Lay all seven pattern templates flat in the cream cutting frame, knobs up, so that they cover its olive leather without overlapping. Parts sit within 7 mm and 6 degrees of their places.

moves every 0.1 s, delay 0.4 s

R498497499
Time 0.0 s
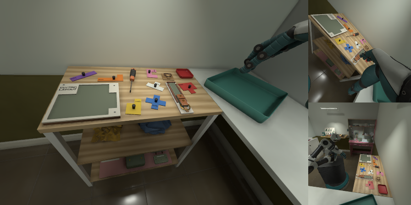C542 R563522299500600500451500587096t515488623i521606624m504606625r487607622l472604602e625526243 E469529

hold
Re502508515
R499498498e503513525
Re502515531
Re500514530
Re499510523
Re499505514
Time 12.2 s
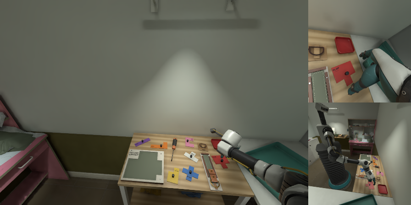C528 R619664386500600500575500566096t515488623i523606624m506606625r490540566l479539560e603592291 E469529

R499528500t500513501i500487500m500488500
R500537501t500513500i501489500m500488500
R498534501t500512500i501488500m500488500
R498523500500500499500t500513500i500488500m500488500
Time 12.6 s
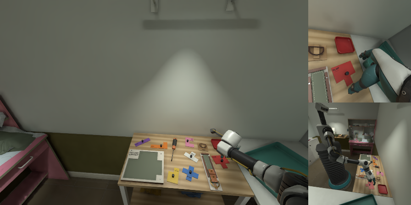C528 R619667387500600500575500566088t515494624i523595626m506599625r490540566l479539560e600596291 E469529

R499509500t500512500i500488500m500488500
R499502499t500511500i500488500m500488500
Rt500509500i500495500m500488500
Rt500508500i500495500m500495500
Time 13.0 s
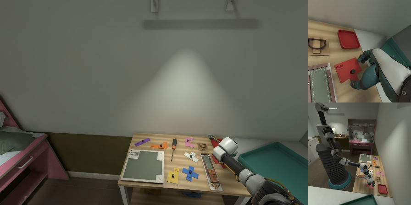C528 R619681387500600500575500566053t515512624i524578625m506582625r490540566l479539560e589609292 E469529

Rt500503500m501496500
Rt500503500
R499499499t500506499i499496499m500495499r500500498l500501498
R499505499t500505500i500495500m500495500r501500500l500501499
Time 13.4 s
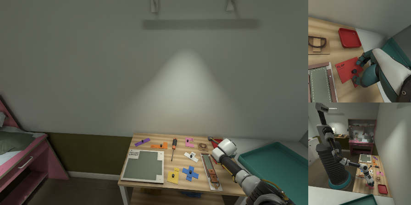C528 R619681387500600500575500566032t515523624i524570625m506570625r490540566l479539560e588610293 E469529

R499511499t500504500m500495500r500500501
R498512499t500503500i500496500m500496500r500500501
R499508500t500504500i500495500m500495500
R499503499t500504500i500495500m500495500
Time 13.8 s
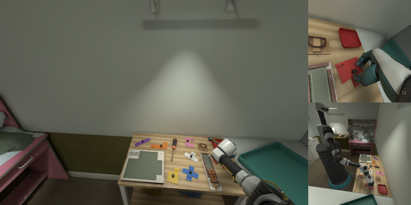C528 R619683387500600500575500566021t515529624i524564625m506565625r490540566l478539559e587610293 E469529

R499499499t500504500i500495500m500495500
Rt500504500i500495500m500495500
Rt500499500i500495500m500500499
Rt500502499i500499499m500498499
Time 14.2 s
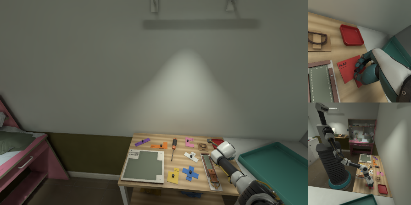C528 R619687387500600500575500566011t515533624i524559625m507559625r490540566l478539559e583613295 E469529

Rt500508498i499498499m500496499r500500499
Rt501512497i499497499m499495499r500500497l501500497
Ri499497499m499495498
Rt501509497i499496498r500500497
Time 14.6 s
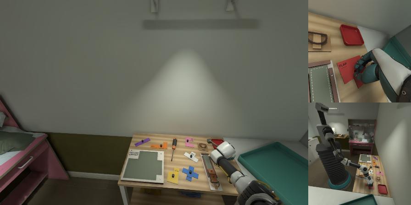C528 R619686387500600500575500566010t515532625i524555626m507558625r490540566l478539559e583613295 E469529

Rt500507498r500500497l500500498
R499497499i499497499m500496498r500500497l500500498
R499491499t500506499m500497499r500500497l500500498
R497483499i500498500r500501498l500501498
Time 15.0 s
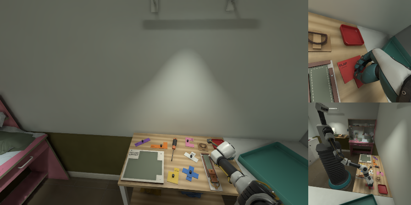C528 R619687387500600500575500566008t515534624i524556625m506558626r490540563l479540557e583613295 E469529

R489471499500501500500t500505499l500501499
R477465498r500502500
R460472498500501500500l500500501
R446484497500502500500
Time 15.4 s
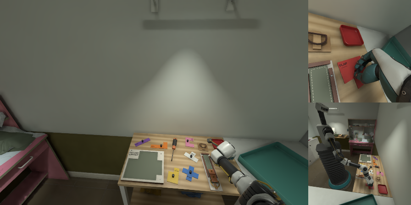C528 R619684387500600500575500566008t515533625i524556625m506558626r490540560l479540554e586611294 E469529

R439494497
R438497499500502501500
R438499499500502501500
R438499498500502500500
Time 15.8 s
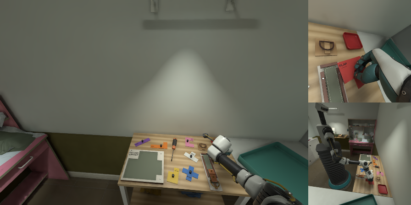C528 R601674387501600500577499564008t515534625i524556626m506558626r490542560l478540554e590610290 E469529

R438499498499502500500
R438498498
R439498498500502500500
R439498498500502500500
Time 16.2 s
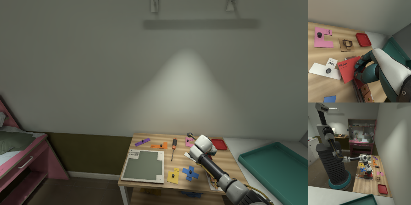C528 R580674386500600500579500562008t515534625i524556626m506558626r490542560l478540554e576621290 E469529

R438499498500502500500
R439499498500502500500
R438499497
R439498497500502500500
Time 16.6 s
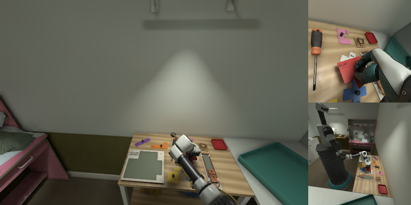C528 R554673386500600500580500559008t515534625i524556626m506558626r490542560l478540554e555629292 E469529

R439498497500502500500
R439498498500502501500
R440499498500502501500
R441500497
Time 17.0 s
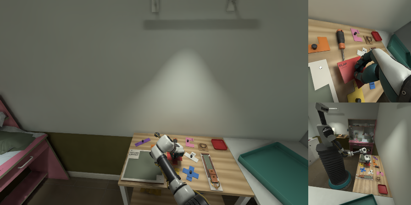C528 R530674385500600500582500557008t515534625i524556626m506558626r490542560l478540554e533630293 E469529

R449506497501501500500
R462513497500501500500
R480516498500501500500
R493513499
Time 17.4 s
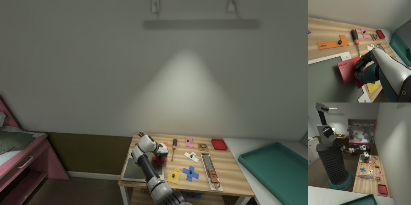C528 R505674385500600500584501555008t515534625i524556626m506558626r490542560l478540554e513625295 E469529

R500508499
hold
hold
hold
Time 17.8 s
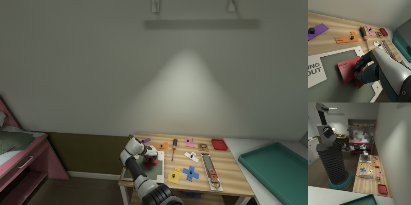C528 R495680384500600500584500554008t515534625i524556626m506558626r490542560l478540554e506621297 E469529

R499498498504497500500
R499499499507495500500
R500502498506496500500
R500501499
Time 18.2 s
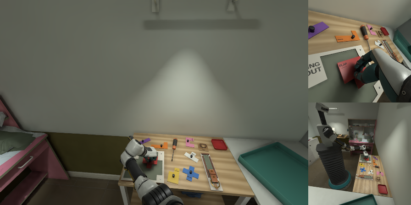C528 R495681384500600500584500554008t515534625i524556626m506558626r490542560l478540554e506621297 E469529

R500502499
R500502499
hold
R501499499500501500500
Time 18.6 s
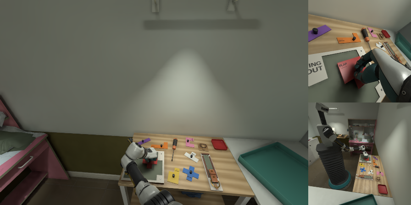C528 R495682385499600507581496558008t515534625i524556626m506558626r490542560l478540554e508624294 E469529

R501499499
R501500499t499505499r500499501
hold
hold
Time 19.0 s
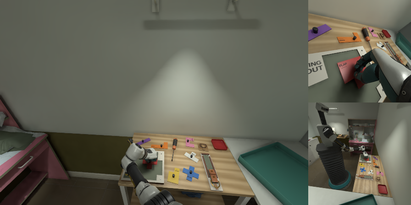C528 R495683384499600507582497558008t515534625i524556626m506558626r490542560l478540554e508624294 E469529

hold
hold
hold
hold
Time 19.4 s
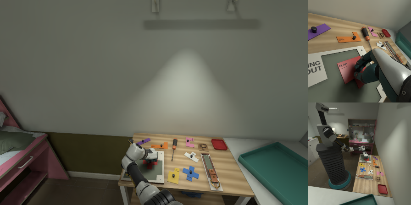C528 R495683385499600507582497557008t515533625i524555626m506558626r490541561l478540554e508624294 E469529

hold
R500498499500501500500
R500497499500502500500
hold
R500498499500502500500
R500500498
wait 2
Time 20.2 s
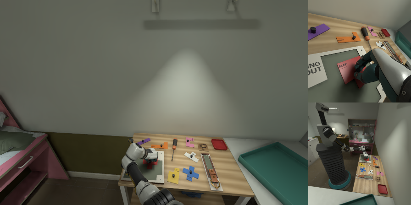C528 R495683385500600506583497556008t515533625i524555626m506558626r490541561l478540554e507623295 E469529

R499499499
hold
hold
R500500498t500504499m500497499
Rt500501500i500499500m500499500
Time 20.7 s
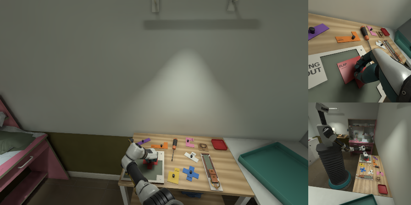C528 R495683385500600506584497555008t515533625i524555626m506558626r490541561l478540554e507623295 E469529

Rt500499500i500501500m500501500
R500497498t500497500i500503500m500503500
R500491498t500495500i500506500m500505500
R503483500t500491499i500513499m500510499r500500502l500500502
R519481502500501500500t500495499i500510499m500507499r500499503l501498503
R538483505500503500500i500506500r500499503
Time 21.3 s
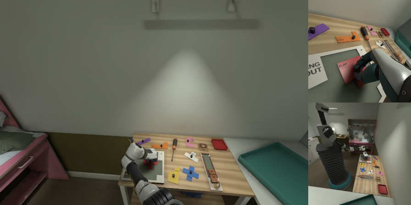C528 R495684385500600506584497555011t515532625i524557626m506559626r490541561l478540554e507623295 E469529

R553489507499505500500l500499502
R559494509499505500500r500500502l500500502
R562497509498505500500
R561498509498505500500
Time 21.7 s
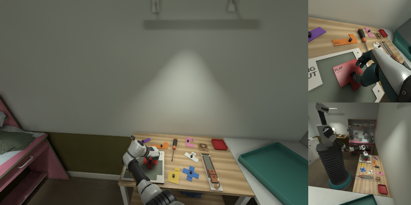C528 R503678386500600506585497553028t515525624i524568625m506568625r491540563l479539557e512625295 E469529

R561498508498505500500t500501500
R561497508499505499500r499500501
R561497508499505499500
R560499508499506500500
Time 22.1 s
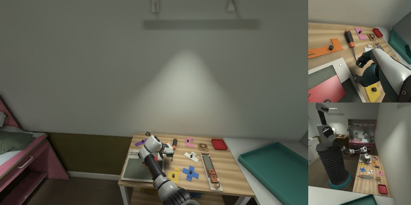C528 R527677390499600504588499547028t515525624i524568625m506568625r491540565l479539559e527627298 E469529

R559501508499505500500
R552505507499504500500
R535509504499503500500
R518510502
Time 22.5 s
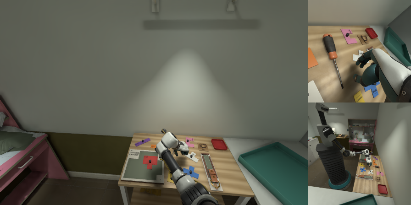C528 R555677394500600502592500539027t515526624i524568625m506568625r490540566l479539559e543625302 E469529

R505506500
R501501499
hold
hold
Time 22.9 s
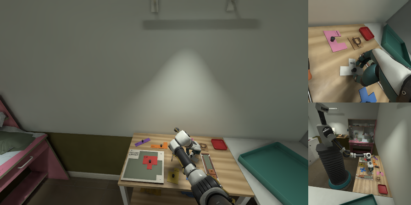C528 R568681396499600500593501536027t515526624i524568625m506568625r490540566l479539559e549621306 E469529

R500505499t500504500i500495500m500495500
R500511500
R500512500t500504500i500494500m500495500
R500507500500500499500t500503500i499494500m500495500
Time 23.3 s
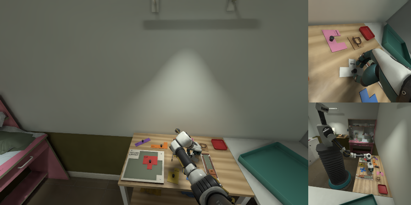C528 R569681396500600500593500536027t515526624i524568625m506568625r490540566l479539559e549621306 E469529

R499503499t500503500i499494500m500495500
Rt500503500i500494500m500495500
Rt500504500i500494500m500495500
Rt500499500i500494500m500498500
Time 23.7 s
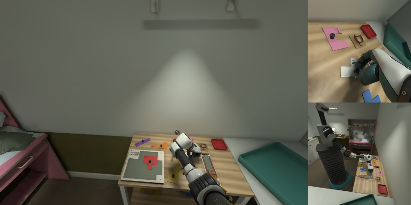C528 R569686396500600500593500536016t515531624i524561626m506562625r490540566l479539559e547620307 E469529

Rt500503499i499498499m500499499
Rt501509497i499497498m500497498r500501498l500500499
Rt501513496i499497498m500496498r500500497l501500497
Rt501509497m500497498
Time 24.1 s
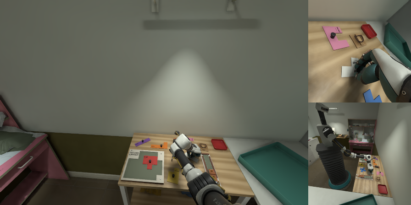C528 R569687396501600500593499536010t515532625i524555626m506557626r490540566l479539559e546620307 E469529

Rt501507498r500500497l501501497
Rt500505499m500497499r500500497
R500496498i499497499m500498499l500500498
R500490499t500504499r500501497l500501498
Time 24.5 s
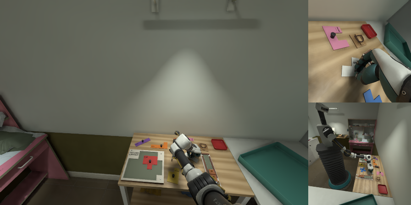C528 R569687396501600500593499536008t515534624i524556626m506557625r490540563l479539557e546620307 E469529

R499482498500499500500i500498499m500498499r500501498
R491474496500491500500m500498500r500501499
R482469492500481500500t500504499r500501500
R473472488500471500500l500500501
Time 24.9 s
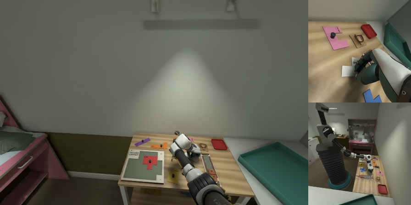C528 R569686396501600500593500536009t515533624i524556626m506557625r490540560l479540554e547620307 E469529

R464482485500461500500m500498499
R457492483500453501500t501504499
R455497482500451501500
R454498483500450501500
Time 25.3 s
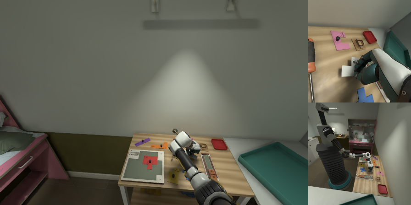C528 R562675394501600500582499557009t515533624i524556625m506558626r490541559l478541554e555625299 E469529

R454498484501451500500
R454498484501451501500
R453499483500451501500
R454499483500451501500
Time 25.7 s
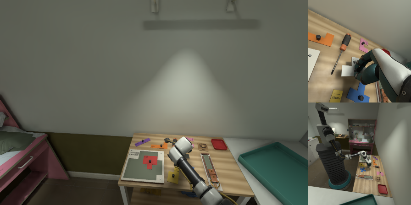C528 R545674387500600500528500596009t516533624i524556625m506557625r490542560l478541554e563629287 E469529

R453499483500450501500
R457502485500453501500
R461509487500459501500
R472515491500471501500
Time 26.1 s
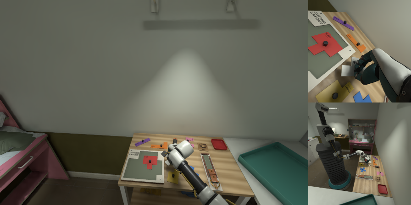C528 R526674380501600500461500592009t516533624i524556625m506557625r490542560l478541554e565630284 E469529

R485517495499485501500
R496512499
R500505499500500500500
R500500499
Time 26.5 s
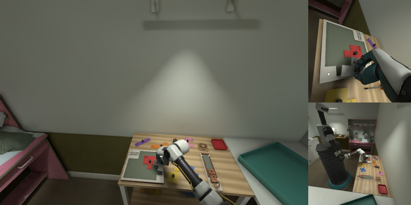C528 R511678375500600501417500556009t516533624i524556625m506557625r490542560l478541554e559630288 E469529

hold
hold
hold
R499499500502499497500
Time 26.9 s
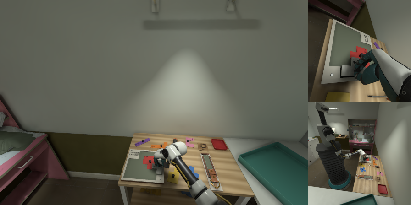C528 R510681374500600500415500553009t516533624i524556625m506557625r490542560l478541554e557630288 E469529

R499500500504497495500
R498502499504498496500
R499503499
R500504499
R500503499
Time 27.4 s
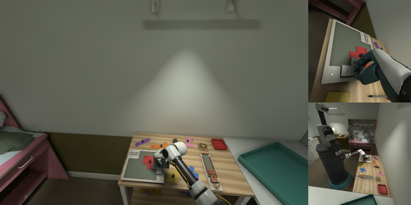C528 R510682375503600503414501552009t516533624i524556625m506557625r490542560l478541554e556631288 E469529

hold
R499500500
hold
R499500500
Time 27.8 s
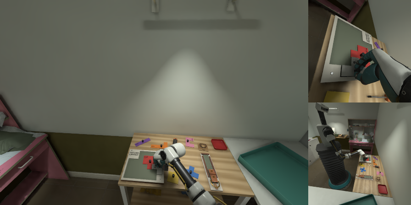C528 R511683375505600504414502551009t516533624i524556625m506557625r490542560l478541554e555631287 E469529

hold
hold
R500499499
hold
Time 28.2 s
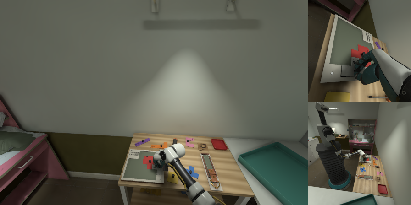C528 R510684375505600504414502551009t516533624i524556625m506557625r490542560l478541554e555631287 E469529

Rt500503500i499499500r500500501
Rt500501500i500499500m500499500r500500501
R500500499t500499500i500501500m500501500r500500499
Rt500497500i500503500m500503500r500500499
R499497499t500495500i500505500m500506500
R499489500t500493500i500511500m500510500r500500502l500500502
R502482498500503500500t500496500i500509500m500507500r500499505
R518480488499516501500m500504500
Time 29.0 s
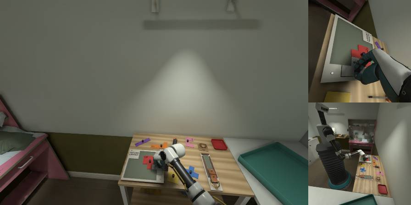C528 R511684375505600504414502551011t516531624i524557625m506558625r490541560l478541554e555632287 E469529

R534483477498531502500r500499503l500500502
R544491470498539503500r500500502
R544499469499540504500
R532508478500530503500r500500501l501499502
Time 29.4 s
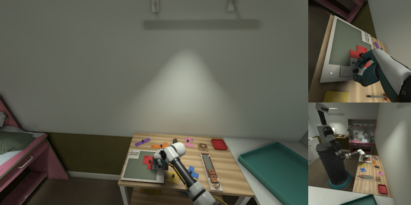C528 R512680374505600504416502554027t515525624i524567625m506567625r490541563l478541556e559631285 E469529

R518513487500518501500
R506510496500508500500
hold
R499500500
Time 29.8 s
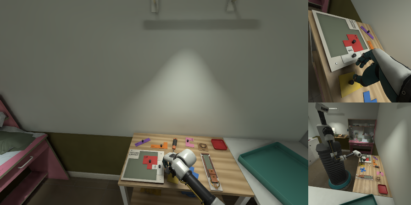C528 R528678363501600500455500589027t515525624i524568626m506568625r490540565l478540558e576629270 E469529

hold
hold
hold
hold
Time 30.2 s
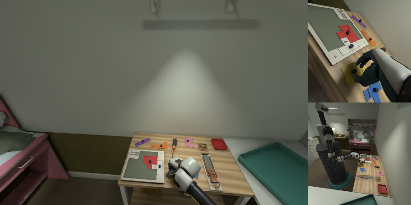C528 R532681361500600500464500593027t515525624i524568626m506568625r490540566l479540559e576630267 E469529

R498499501
hold
hold
hold
R500506499499500500500t500505500i500494500m500495500
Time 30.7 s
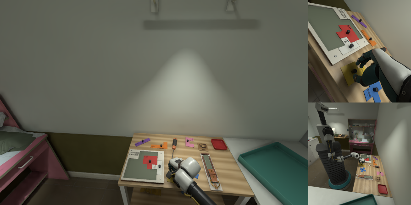C528 R531681361500600500464500593027t515525624i524568626m506568625r490540566l479540559e575630267 E469529

R500512498
R499513498t500505500i500494500m500495500
R499508499t500504500i500494500m500495500
R499504500t499504500i500494500m500495500
